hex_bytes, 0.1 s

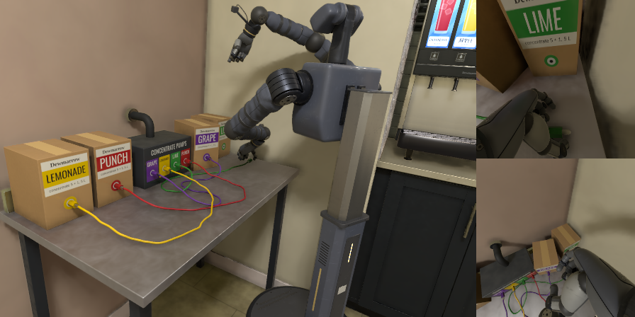R -41 -20 1359, -42 84 -35, -18 30 94, 16, tips 16 25 106, 17 68 108, 6 43 74, -10 40 66, -22 39 60. L 91 507 1606, 17 90 41, 98 -13 -13, 43, tips 14 -6 121, 15 -84 122, 6 -43 74, -10 -40 66, -21 -39 60. Base. Camera 523, 2 30 95, 100 -8 0

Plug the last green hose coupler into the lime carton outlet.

800800800800800800D7580080080080080080080080080080080080080080080081180A7EE78E81580081D815804802800800800800800800800800800800800800800800800
